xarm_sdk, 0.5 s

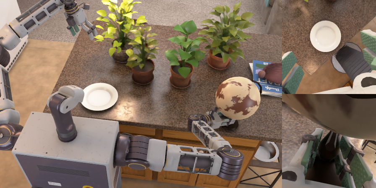R 522 -700 65, 46 -86 -20, -88 -47 -1, 35. L 628 94 448, 7 -25 -97, -42 -89 20, 112. Camera -557 -336 1339, 68 8 -73, 13 -99 1
right.set_servo_cartesian([521.6, -699.9, 65.1, -177.2, -78.4, -64.6])
right.set_gripper_position(266)
left.set_servo_cartesian([627.5, 93.8, 447.6, 168.6, -9.8, -23.4])
left.set_gripper_position(848)

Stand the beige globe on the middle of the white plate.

right.set_servo_cartesian([515.9, -624.0, 87.6, -177.5, -81.8, -50.4])
right.set_gripper_position(194)
left.set_servo_cartesian([627.2, 94.3, 447.7, 168.6, -9.8, -23.4])
